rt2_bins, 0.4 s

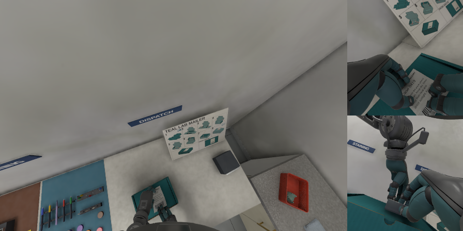R 20 73 98, 64 56 -52, 52 19 83, 0, tips 15 36 122, 23 50 124, 6 51 124, -10 43 55. L 73 120 85, 1 -11 -99, -100 -2 0, 29, tips 15 -24 124, 24 -69 125, 6 -68 124, -10 -40 66. Base. Head 0 66. Camera 220 0 902, 41 0 -91, 0 -100 0

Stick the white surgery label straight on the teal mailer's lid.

0 128 128 128 128 128 128 205 128 122 130 128 135 128 128 134 129 128 127 134 128 128 128 128 128 128 172 128 128 128 128 128 128 128 127 128 128 128 128 128 128 128 128 128
